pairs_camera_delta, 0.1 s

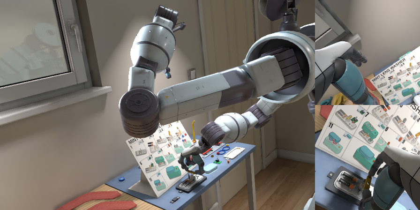R 169 327 1423, 10 95 29, -72 -13 68, 24, tips 24 28 133, 25 88 135, 9 55 78. L -8 -131 1265, 14 96 24, 72 7 -69, 119, tips 22 14 152, 30 -130 154, 6 -130 154. Base. Camera 740, -14 -96 -24

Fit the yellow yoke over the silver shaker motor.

R: position x=-1 y=+4 z=+0 rotation rx=+0.1 ry=-0.5 rz=+0.1 grip=-15 thumb thumb_x=+1 thumb_y=+3 thumb_z=-1 index index_x=+1 index_y=-4 index_z=-1 middle middle_x=+0 middle_y=-1 middle_z=+1 | L: position x=+0 y=+0 z=+0 | base forward=+0 left=+0 turn_left=+0.0
